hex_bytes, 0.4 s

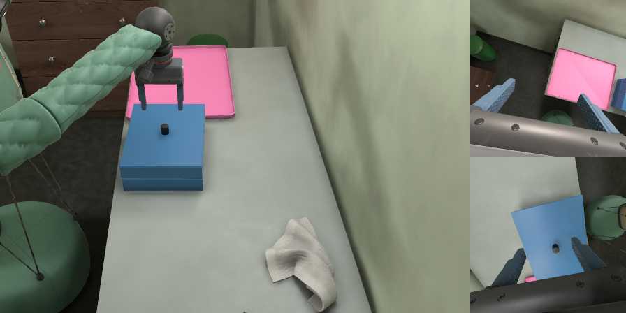R -169 731 1059, 0 100 0, -100 0 -2, 80. L -330 488 1804, 43 90 6, 14 0 -99, 110. Base. Camera 966, 1 65 76, 100 -2 0

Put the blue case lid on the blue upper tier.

99A7D380F80080080046B80580A802800800800000800800800
